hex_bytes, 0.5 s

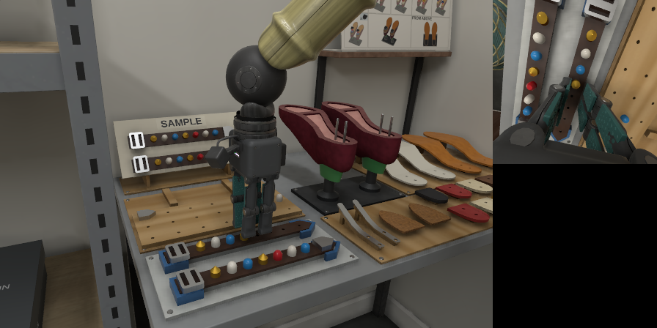R 15 287 511, 0 100 0, -42 0 91, 23. Camera 325, 1 35 94, 100 -2 0

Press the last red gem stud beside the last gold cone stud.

623B44819800800800CA5
